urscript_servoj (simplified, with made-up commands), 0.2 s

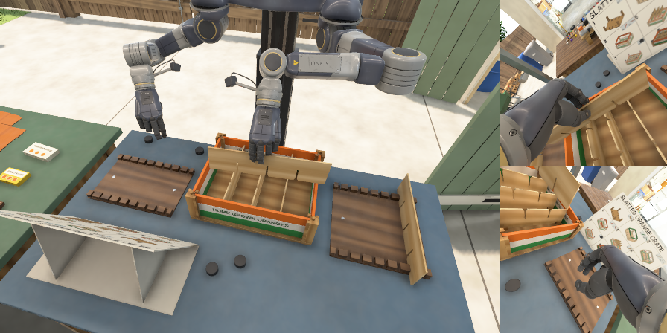R joints 86 63 -76 116 75 -76 -7, 420 -284 172, 0 0 -100, 87 50 0, 17, tips 15 31 124, 23 63 125, 7 63 125, -10 40 66, -21 39 59. L joints 26 97 -89 104 58 -86 85, 504 57 224, 4 2 -100, -100 -9 -4, 0, tips 15 -40 124, 24 -54 125, 5 -53 126, -10 -42 56, -22 -42 51. Torso joints 577. Base. Camera 1024 159 749, -67 -16 -73, -24 97 1
right: servoj([1.4972, 1.1083, -1.3345, 2.0203, 1.3030, -1.3184, -0.1201])
right: rq_move(210)
right: set_thumb([0.015, 0.031, 0.124])
right: set_index([0.023, 0.063, 0.125])
right: set_middle([0.007, 0.063, 0.125])
right: set_ring([-0.010, 0.040, 0.066])
right: set_little([-0.021, 0.039, 0.059])
left: servoj([0.4497, 1.6928, -1.5492, 1.8213, 1.0109, -1.5018, 1.4818])
left: rq_move(255)
left: set_thumb([0.015, -0.040, 0.124])
left: set_index([0.024, -0.054, 0.125])
left: set_middle([0.005, -0.053, 0.126])
left: set_ring([-0.010, -0.042, 0.056])
left: set_little([-0.022, -0.042, 0.051])
set_torso([0.577])
set_base([0.000, 0.000, 0.0000])

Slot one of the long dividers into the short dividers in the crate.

right: servoj([1.4969, 1.1083, -1.3346, 2.0212, 1.3025, -1.3183, -0.1190])
right: rq_move(211)
right: set_thumb([0.015, 0.030, 0.124])
right: set_middle([0.007, 0.063, 0.126])
right: set_ring([-0.010, 0.041, 0.065])
left: servoj([0.3965, 1.6744, -1.5704, 1.7950, 0.9924, -1.4624, 1.4519])
left: set_thumb([0.018, -0.060, 0.116])
left: set_index([0.022, -0.043, 0.121])
left: set_middle([0.006, -0.043, 0.120])
